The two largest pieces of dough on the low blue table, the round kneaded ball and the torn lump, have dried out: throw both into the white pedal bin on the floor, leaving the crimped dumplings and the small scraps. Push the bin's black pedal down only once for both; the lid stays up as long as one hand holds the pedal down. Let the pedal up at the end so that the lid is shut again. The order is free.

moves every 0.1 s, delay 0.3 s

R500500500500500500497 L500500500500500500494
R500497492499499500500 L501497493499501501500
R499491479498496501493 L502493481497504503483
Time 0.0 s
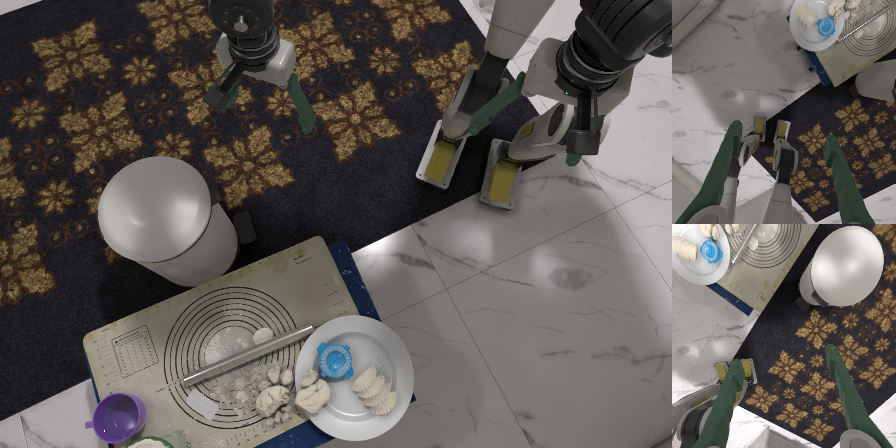C572 R475672355500600500406500534124e456568419 L568646328500600500406500534124e651608345

R499486465497494501500e498499475 L503488468494506505500
R499482455497492501495e496495466 L504485459492508507483
R497479450496491502500e495489461 L504483455492509508500
R498479449496491502495e496487461 L504482453492509508487
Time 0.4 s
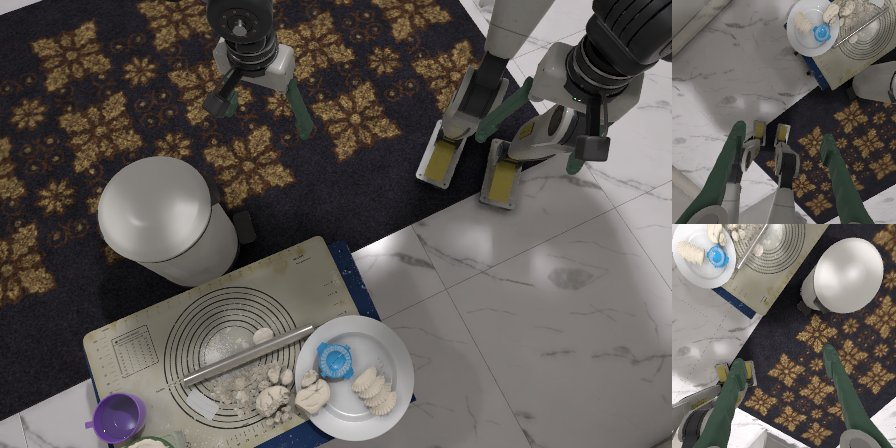C572 R475669346499600497404500529116e455568414 L569643321496600495408498539107e653608342

R497479450496492502500e498488463 L503482454491509507500
R498479449496491501495e499487464 L504483454491509507486
R498479449495491501500e502489465 L504483454491509508500
R499478449495491502495 L504482454491509508486
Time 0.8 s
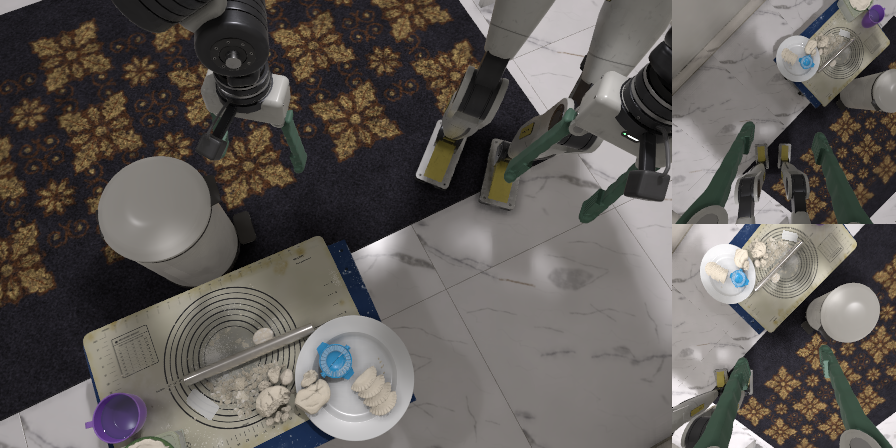C572 R474661327498600492402499518107e454564401 L570636303484598486414493551087e657608340

R498479450495491502500 L503482454491508507500
R498479449496491502496 L502481455491508508492
R498479449496492502500 L503484461492507507500
R498479449495492502495 L503488470493506505500
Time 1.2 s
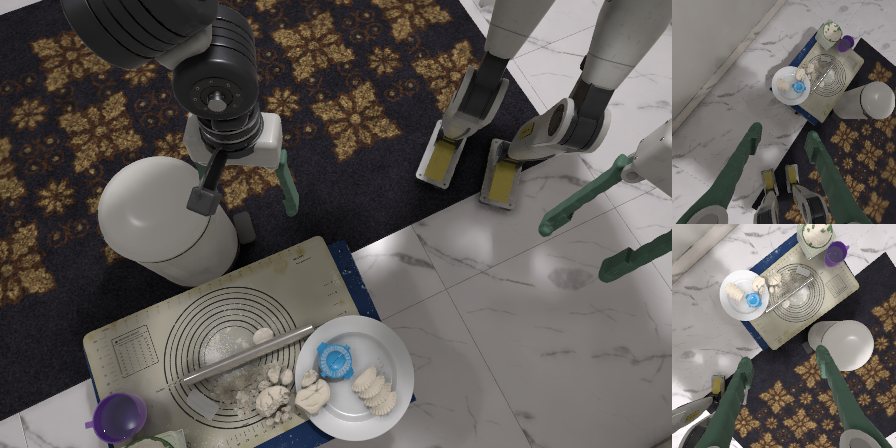C572 R473650302497599484400498502097e456559382 L572628280469592477424491564065e655608343

R498479450495491502500 L501493482495503503500
R498479450495491502495 L500497493
R498479449495491502500
R498479449495491502495
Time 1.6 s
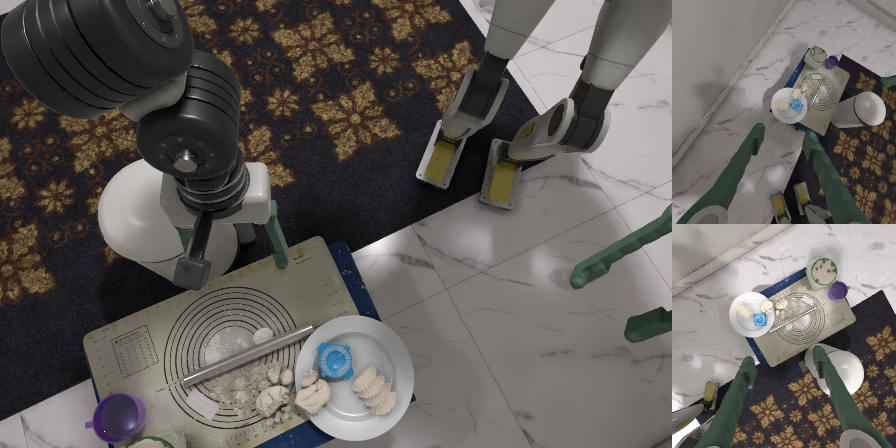C572 R472642282498598478401495491088e460557370 L573622267459587472431490572060e648607348

R499479450495492502500
R498479450495492502500
R498481456496492502500
R499485466497494502500
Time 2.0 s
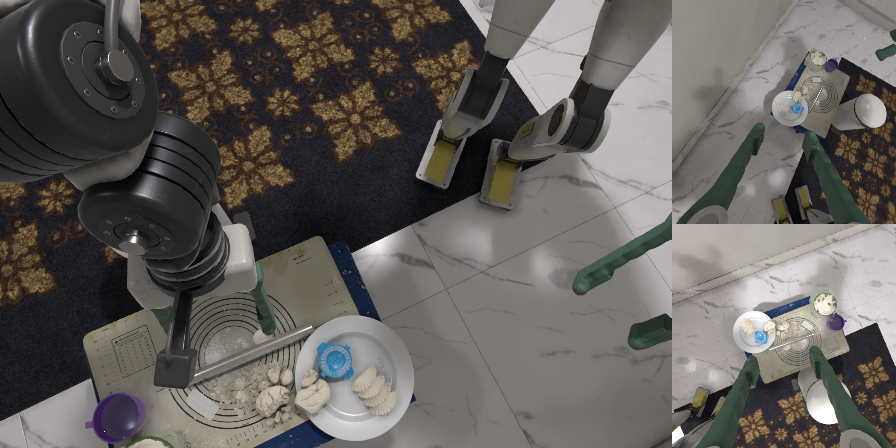C572 R471632257499596471403492476078e469549351 L573622266459586471431491572060e647607348

R499492480497497502500
R499497492498499501497
hold
hold
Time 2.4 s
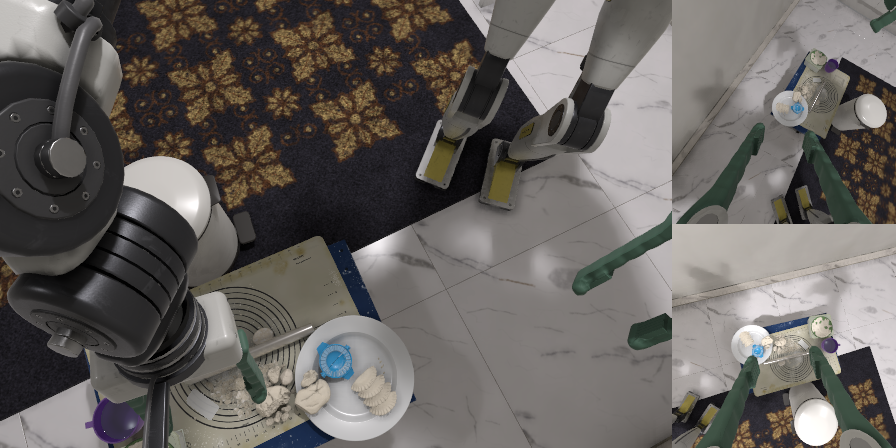C572 R470626242500594466406489467078e478541340 L573622266459586471431491572060e647607348

hold
hold
hold
hold
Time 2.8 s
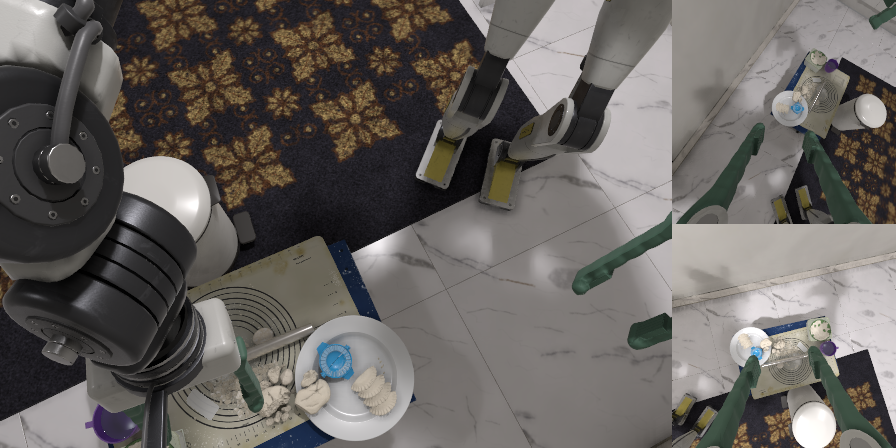C572 R470625242500594466406488467075e478541340 L573622266459586471431491572060e647607348

R500503501 L500503500
R501506501e499504499 L500506500e499505500
R500510500e499509499 L500509501e499510499
R500513500e499515499 L500512500e500513499
R500515500e498519500 L500515500500500500500e500515499
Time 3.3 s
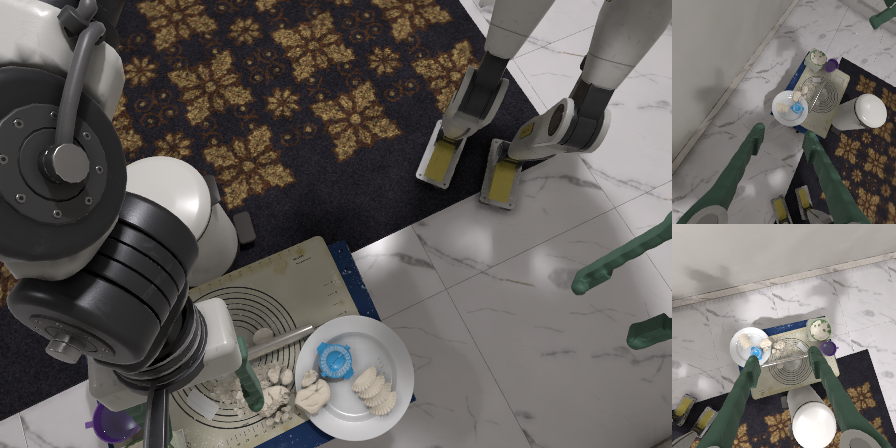C572 R470626242500594466406488468075e478542340 L573623266459586471431491572060e647607348

R500518501501500500500e498522500 L500518500e499518499
R501521501e497524500 L500520500e500521499
R501523499e497525501 L500522500e500521500
R500526500e498526501 L500525500e500521502
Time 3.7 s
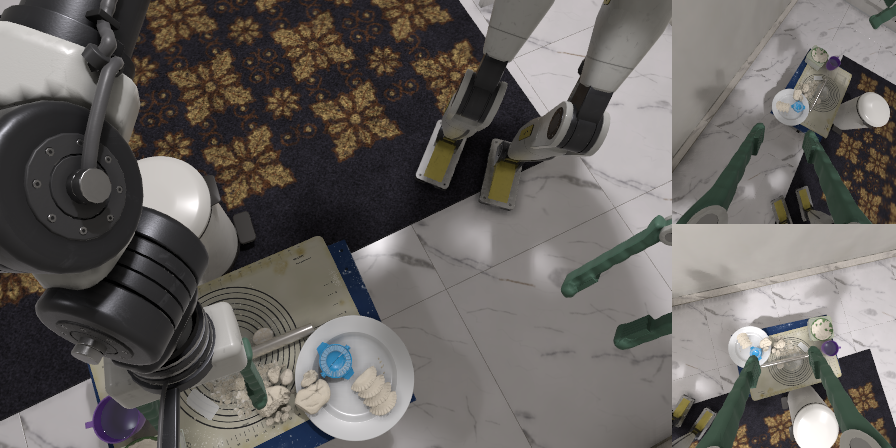C572 R470634242500594466406489467075e477550340 L573630267459587472431491572060e648615348

R500525500e498526501 L500525500500500500500e500520502
R500523500e497525501 L500523500e500520501
R499520500e496524501 L500520500e500520499
R499522500e496524501 L500521500e501520499
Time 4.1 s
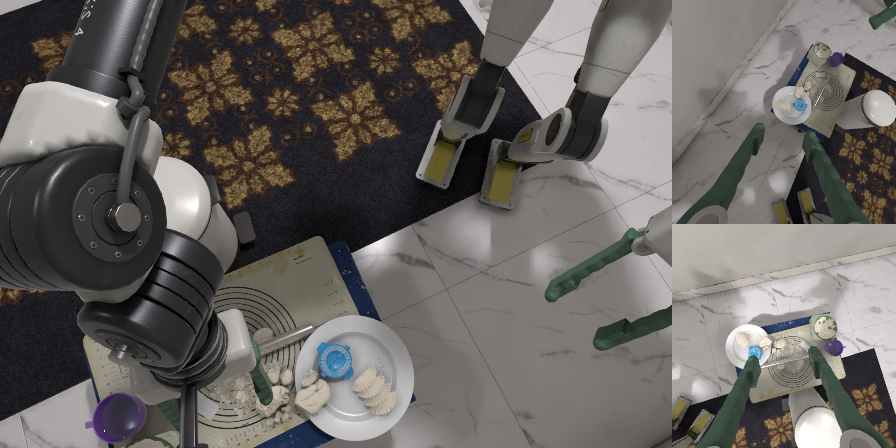C572 R471645242500594467406489467075e476562340 L573641267459587472431491572060e648624349

R500520500e496523501 L500520500e501520499
R500520500e496523501 L500521500e501520499
R500521500e497524501 L500521500e501520499
R500521499e497524500 L500520500e500520499
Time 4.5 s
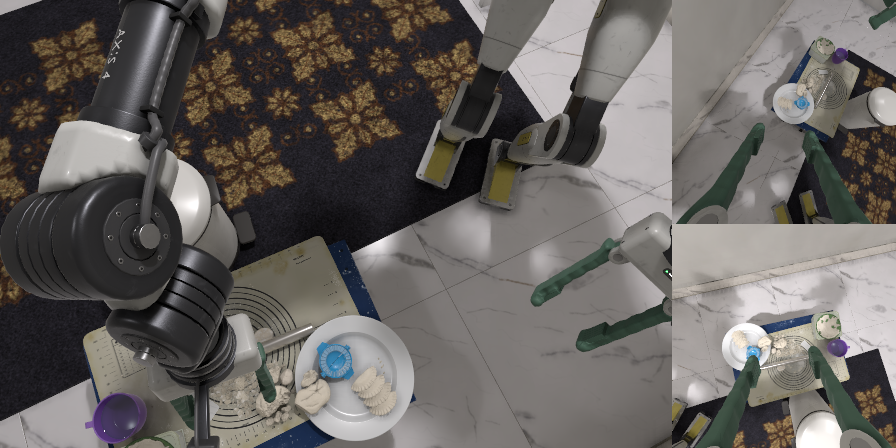C572 R470653242500594467406489467075e475570340 L573649267459587472431491572060e648631349

R500521499e496524500 L500521500e500521499
R500522500e496525501 L500523500e501522499
R500521500e496525501 L500521500e501521498
R500520500e496524500 L500519500e501521497
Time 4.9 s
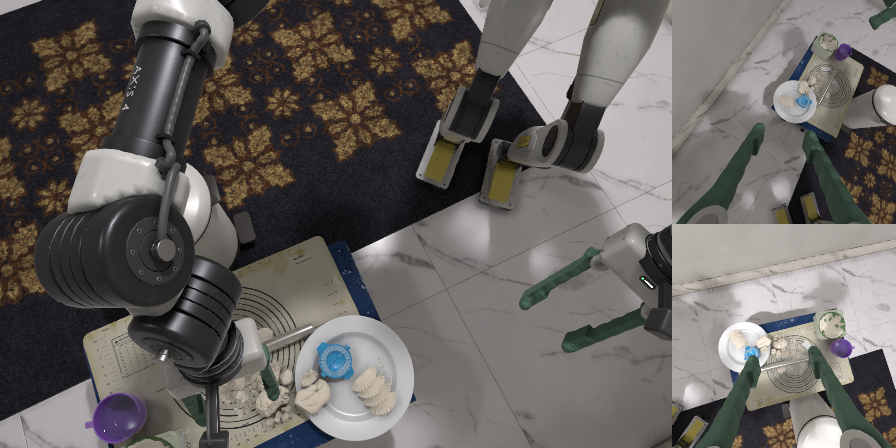C572 R470663242500594467406489467075e473583340 L573660267459587472431491572060e649642348

R500522500e496525500 L500521500e501521498
R500522500e496525500 L500522500e500522498
R500521500e495525500 L500521500e500522497
R500521499e495526500 L500522500e501523497
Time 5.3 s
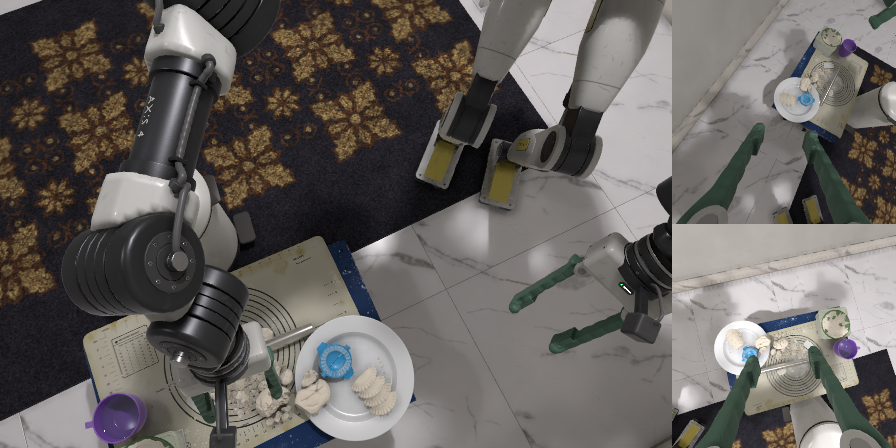C572 R470672242500594467406489467075e471591340 L573668267459587472431491572060e649650348

R500521499e495526500 L500521500e501523497
R500522500e495527500 L500522500e501523497
R500521500e495526500 L500521499e501523496
R500522500e495527499 L500521499e501523496
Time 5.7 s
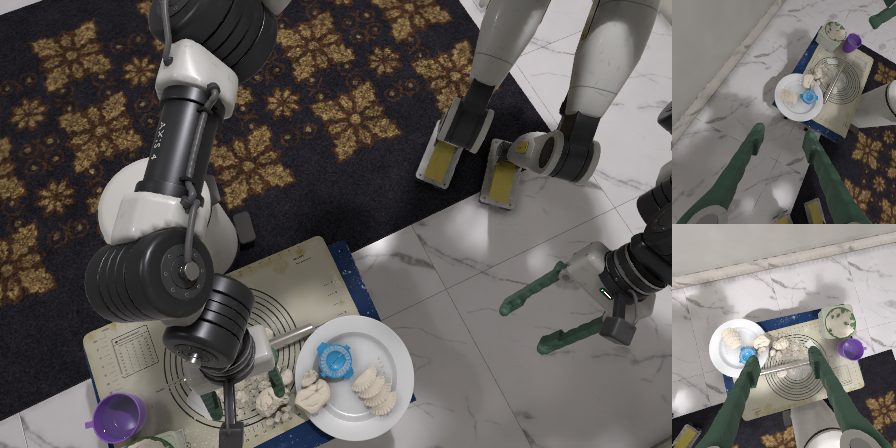C572 R470682242500594467406489467075e469605340 L573679267459587472431491572060e650662347

R499520499e495526499 L500520500e501523495
R500521500e495526499 L500521500e501524496
R500520500e495526499 L500520500e501524495
R500520500e495527499 L500520500e501524495
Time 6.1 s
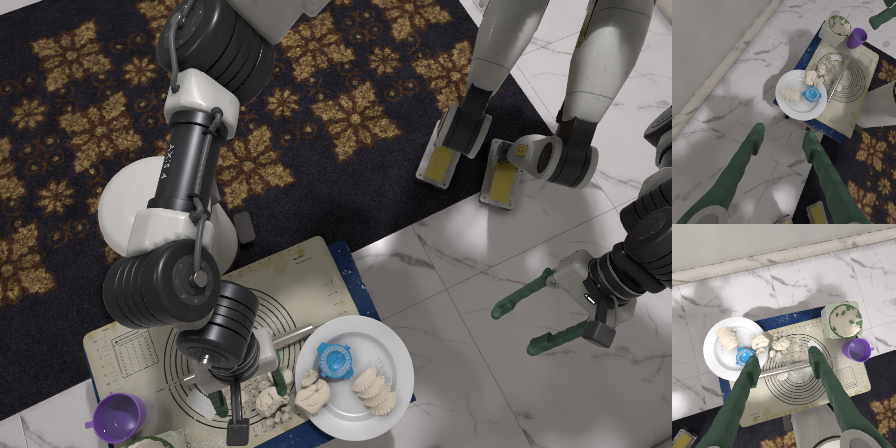C572 R470692242500594467406488467075e467617340 L573688267459587472431491572060e651673345

R500520499e495526499 L500521500e501524495
R500522500e495527499 L500522500e502524496
R500520500e495526499 L500521500e501524495
R500520500e495526499 L500520500e501524495
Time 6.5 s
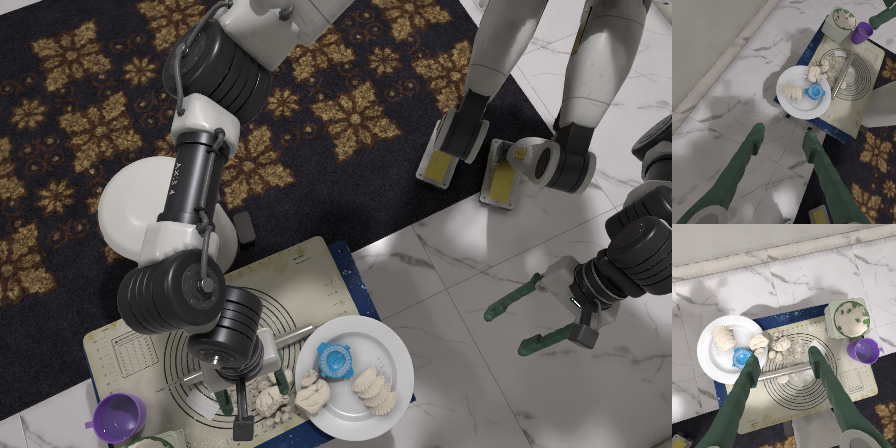C572 R470700242500594467406488467075e465626339 L573696267459587472431491572060e652681343

R500520499e496526498 L500520500e501523495
R500520500e496525499 L500520500e501523495
R500519500e496525499 L499519500e501522495
R500519500e496524499 L500520500e502521496
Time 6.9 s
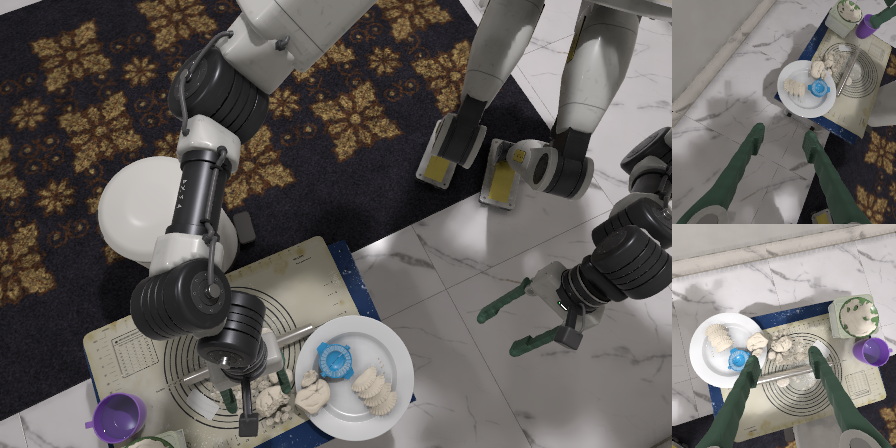C572 R470710242500594467406488467075e462640339 L573706267459587471431491572060e653694341

R500519500e496523499 L500520499e502521497
R500518499e496523500 L500518499e501520497
R500516499499500500500e497522500 L500516500e501519497
R500514500e497519500 L500514500e501517497
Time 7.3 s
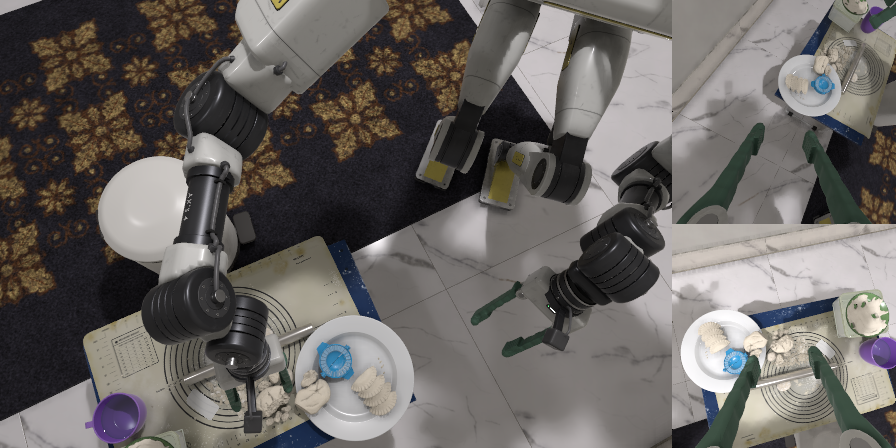C572 R470717242500594466406488467075e461648338 L573714266459587471431491572060e654701339

R500511500e498514499 L500511500e501513498
R500508500e500509499 L500508500e501508500
R500505500e500505500 L500505500e500504502
Re501503500
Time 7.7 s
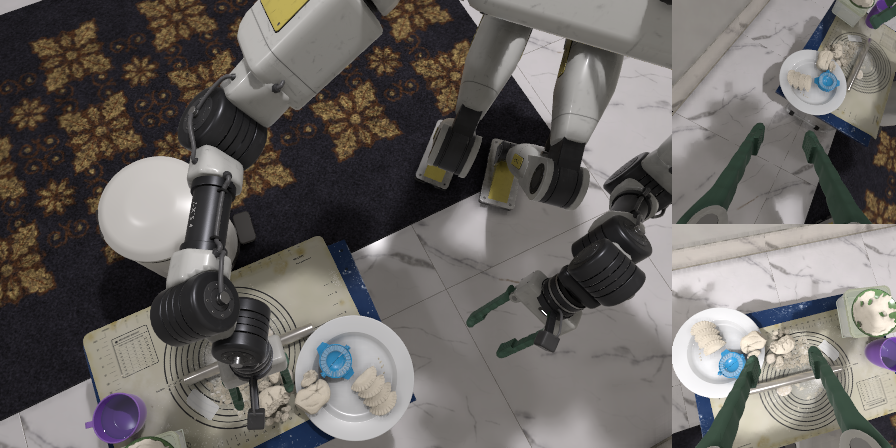C572 R470724241500594466406488468075e459659338 L573721266459587471431491572060e655711337

hold
hold
hold
R500503500 L499503500
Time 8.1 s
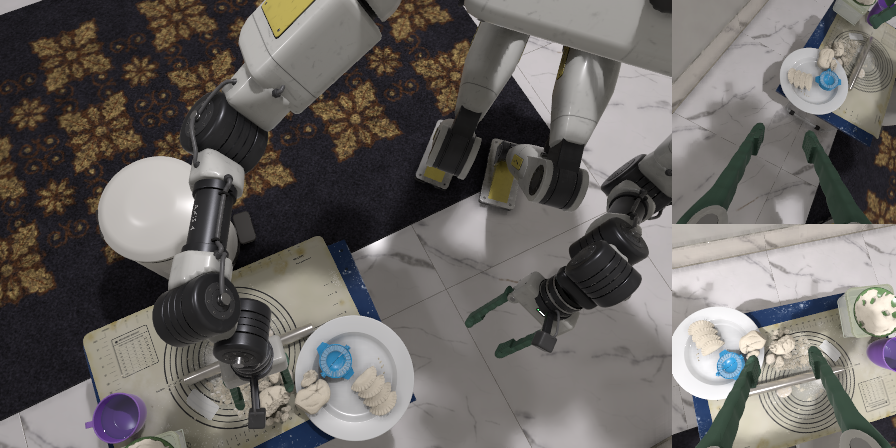C572 R470725242500594466406488468075e460660338 L573722266459587472431491572060e655712338

R500508500e502510499 L499508500e500506503
R500512500e503516499 L500512500e499510504
R500511501e503514500 L501510500e500508504
R500504501e502507500 L500505501e500503503
R500500500 L500501501
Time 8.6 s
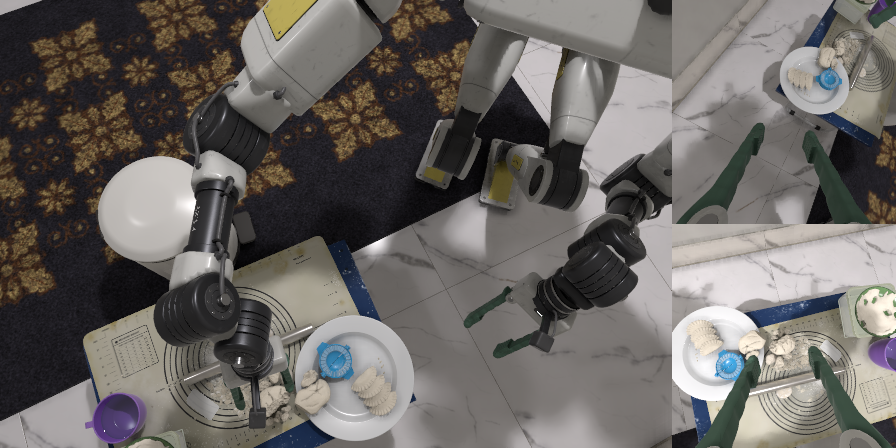C572 R470729241500594466406488467075e460664338 L573725266459587471431491572060e654714339

hold
R500501500
hold
R500504499502500500500
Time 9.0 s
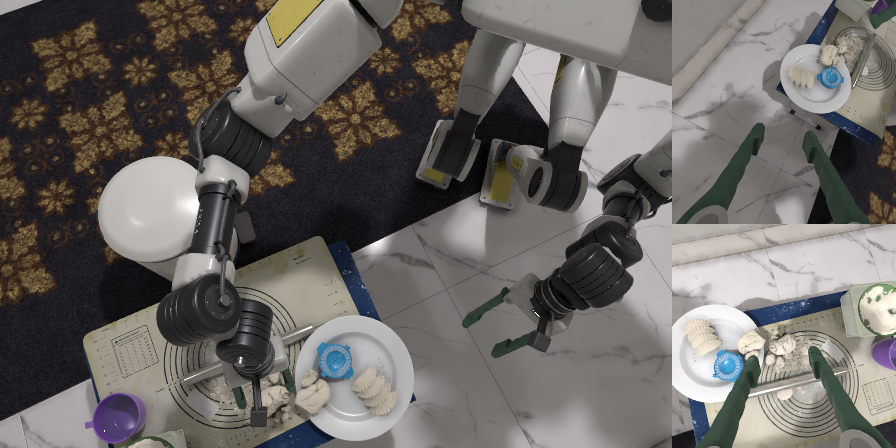C572 R470729242500594466406488468075e461666338 L573726266459587471431491572060e654715339

R499513497505499500500e505492487
R499520495508498500500
R499524494510498501500
R499525493510498501500
R499522494509498501500
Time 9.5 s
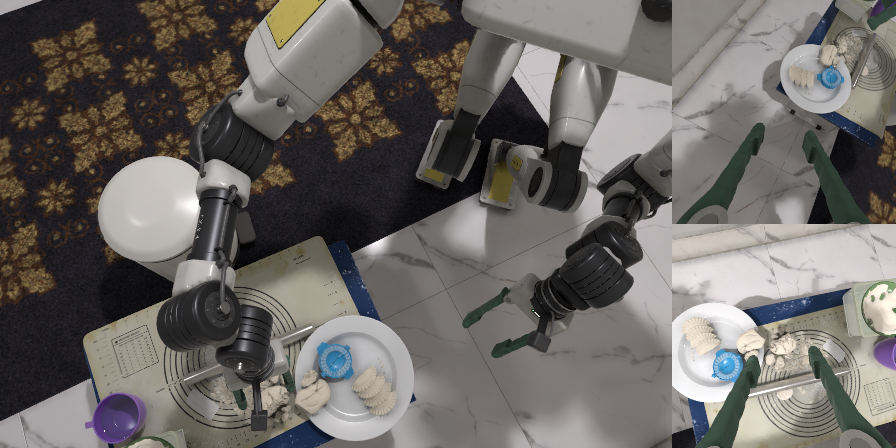C572 R470732241500595469406489467075e462664335 L573726266459587472431491572060e654715339

R500516496507498501500
R500512496505498501500
R499512497504499501500
R499512496504499501500
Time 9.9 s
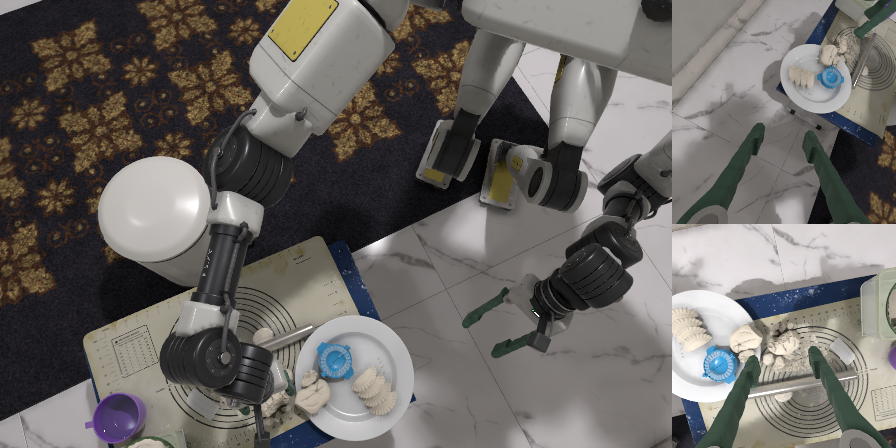C572 R470743238501599485408495462075e473658320 L573726266459587472431491572060e654715339

R499511496505499501500
R497509493e529483476
R496508494502500501500e525484481
R500512499504499501500e517490488 L500500500
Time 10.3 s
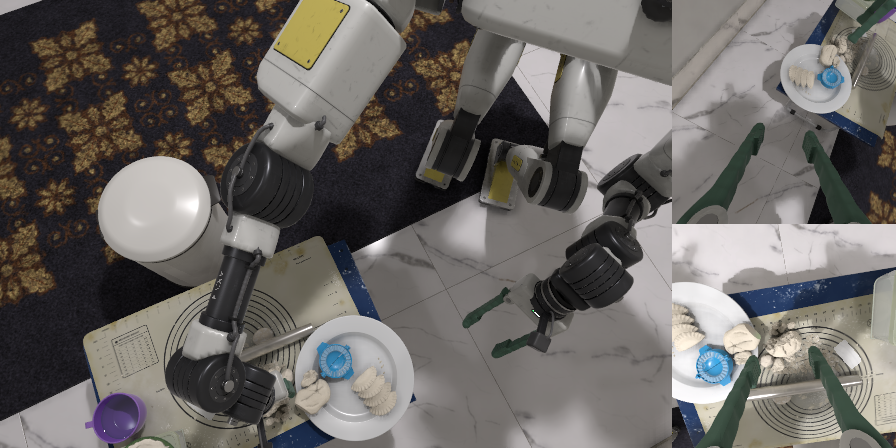C572 R469748237501600491409497460075e479654313 L573726266459587471431491572060e654715339

R502511499505498501500e505504499
R501510502504499501500e500511504
Re499507503
hold
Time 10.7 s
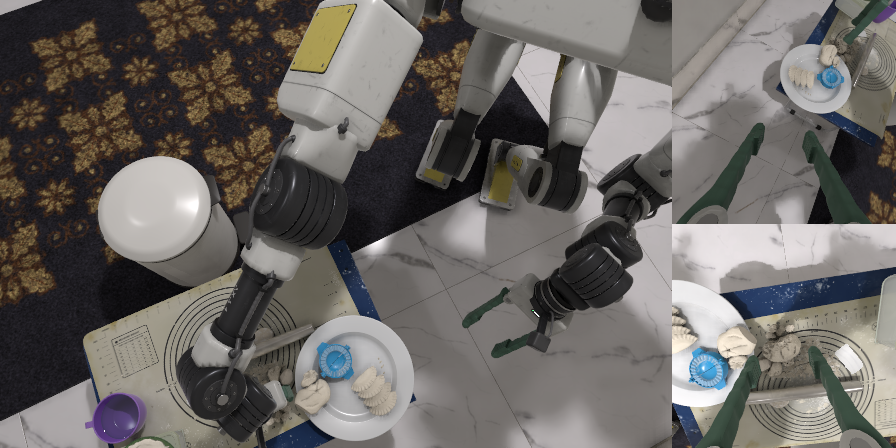C572 R469753235501600497409499458075e490648305 L573726266459587471431491572060e654715339

R499500499500500500500
hold
hold
hold
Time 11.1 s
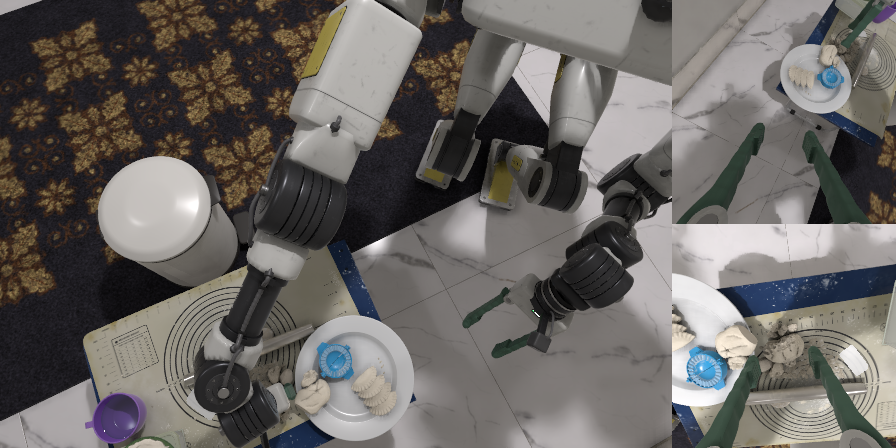C572 R469754235500600500410500457075e490649305 L573726266459587472431491572060e654715339

R500514499e501517506
R500529499e503529511
R500533500e508529510
R499526499
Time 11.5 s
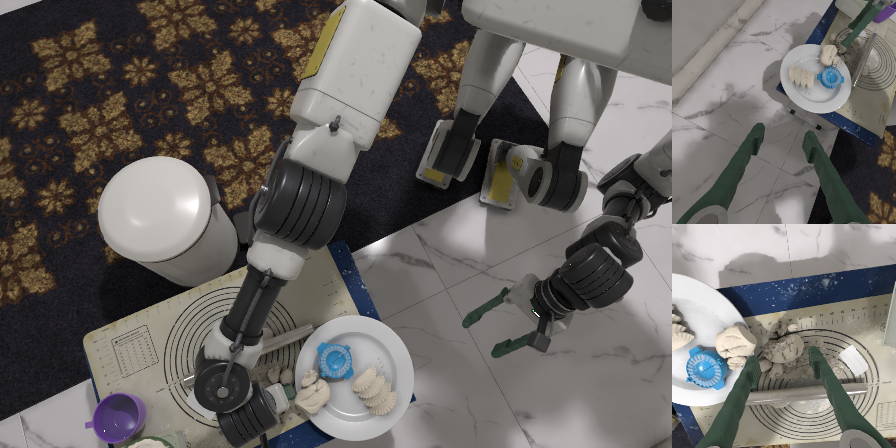C572 R469755235500600500410500457075e490652306 L573726266459587472431491572060e654715339

R500515500
hold
hold
R500501499500500501490
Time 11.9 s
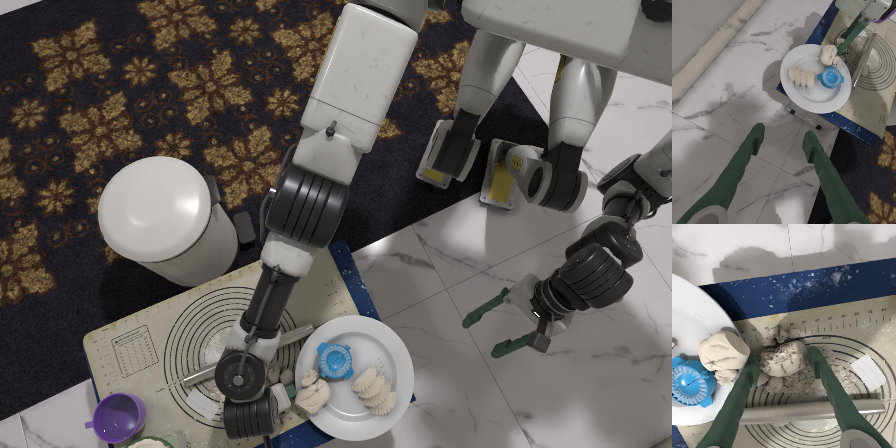C572 R469766235501600501410501457075e493660309 L573726266459587472431491572060e654715339

R500501499500500500490
R500501500500500500490
R499501500500500500490
R499500500500500500490
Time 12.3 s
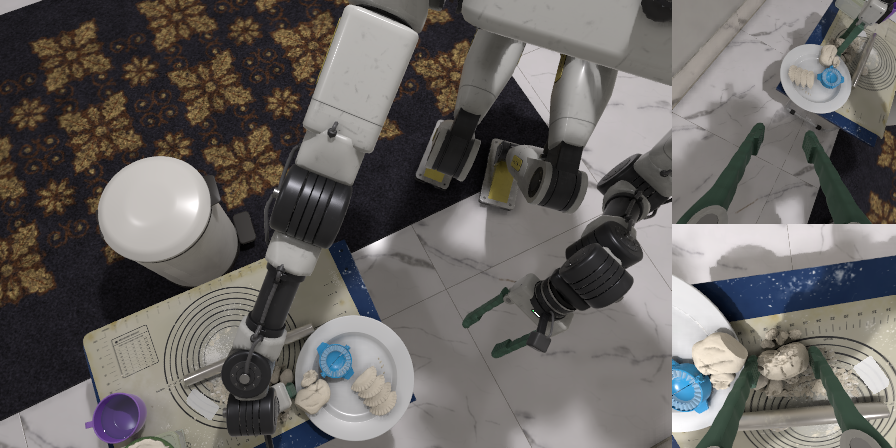C572 R469767235500600500410500457074e494661309 L573726266459587472431491572060e654715339

R500500500500500500490
R500500500500500500490
R500501500500500500490
R500501500500500500490
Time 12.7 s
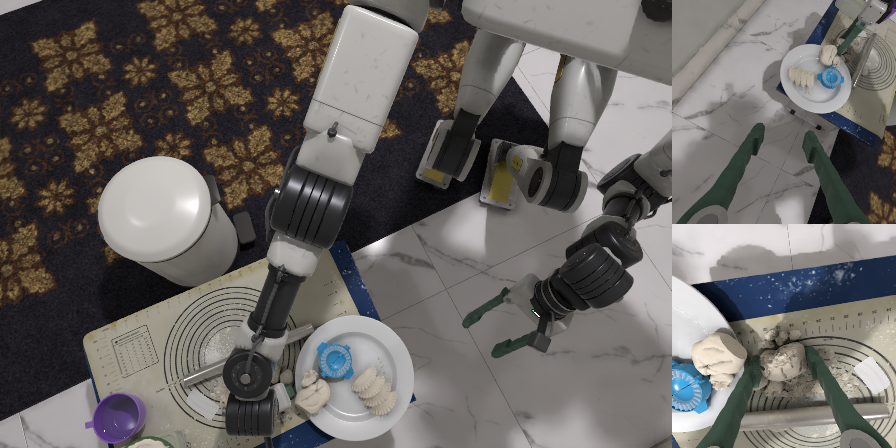C572 R469767235500600500410501457066e494661309 L573726266459587472431491572060e654715339

R501500500500500500490
R500500500500500501490
R499500500500500501490
hold
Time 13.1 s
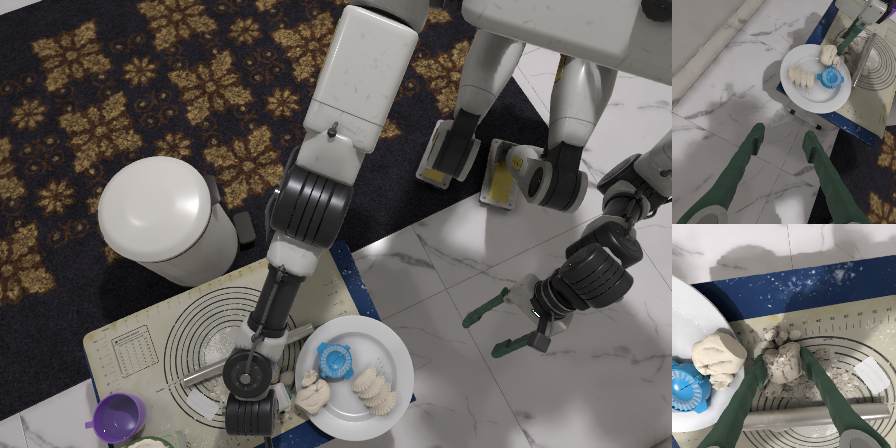C572 R469768235500600500410501457047e494661309 L573726266459587472431491572060e654715339

hold
R500498499
R501489499e494505506
R502480500499501499500e489514513
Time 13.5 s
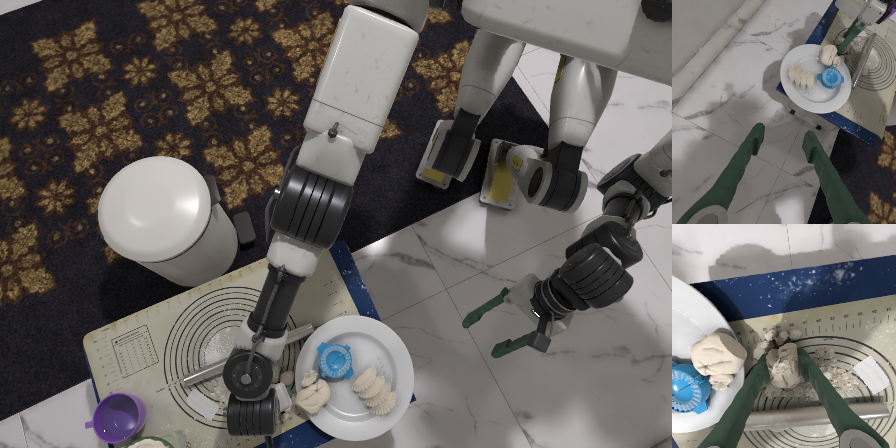C572 R469768235500600501410500457036e494661309 L573726266459587472431491572060e654715339

R503476507500503499500e489523519
R506475514500506499500e493526520
R508477519501509499500e501528520
R512483525501513499500e513532519
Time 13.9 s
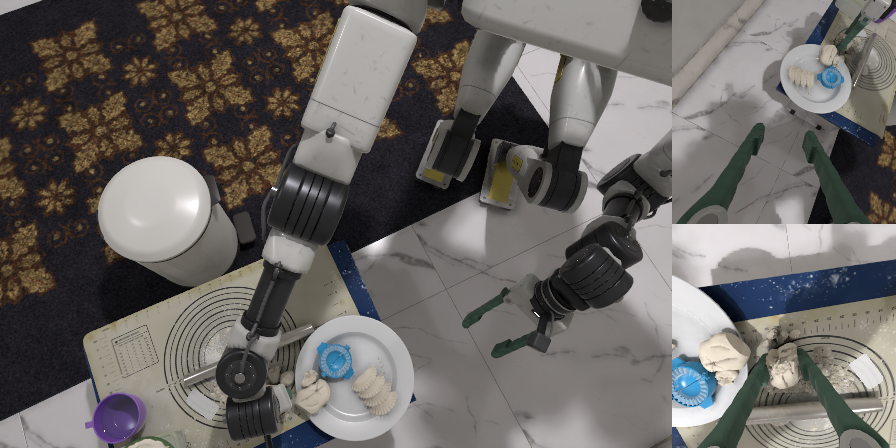C572 R470762235500600500409500458036e491667314 L573726266459587472431491572060e654715339

R514489530501517499500e525535518
R513494532501518500500e536535517
R511498528501516500500e538530516
R507501517502510500500e525519512
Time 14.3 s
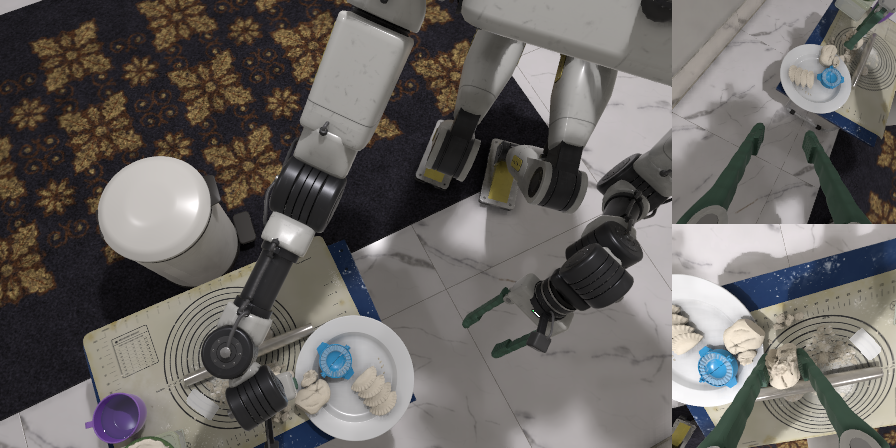C572 R474753244500600499404500474035e496682323 L573726266459587472431491572060e654715340

Re511509507
R500500501
Re504506506
hold
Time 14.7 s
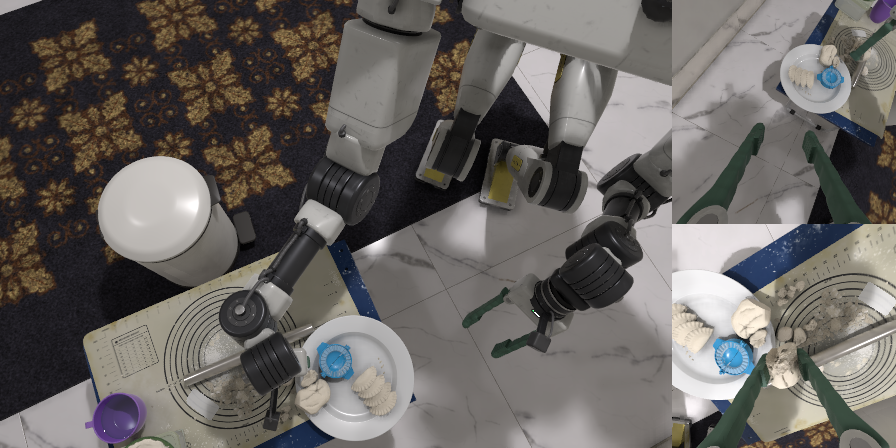C572 R478752253500600499400500492035e507691328 L573726266459587472431491572060e654715339

R501500501e504507508
Re504507508
hold
Re502505506
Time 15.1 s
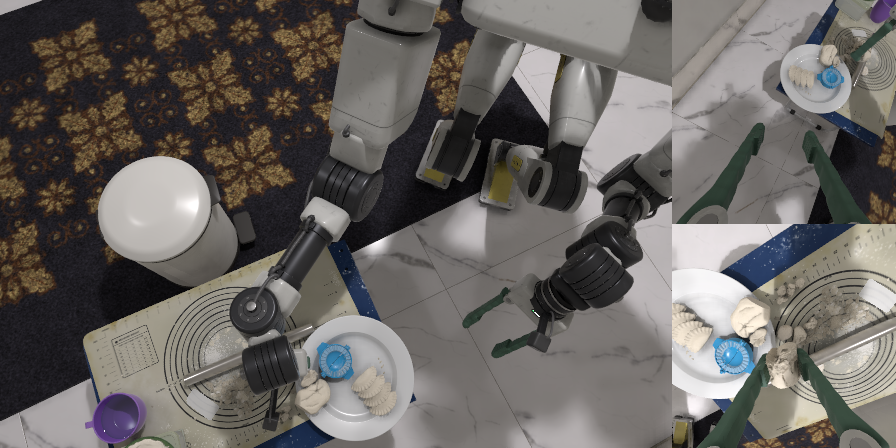C572 R478752254500600500400500492035e509694331 L573726266459587472431491572060e654715339

hold
Re501504506
R500499499499500500495
R504500508500505500500
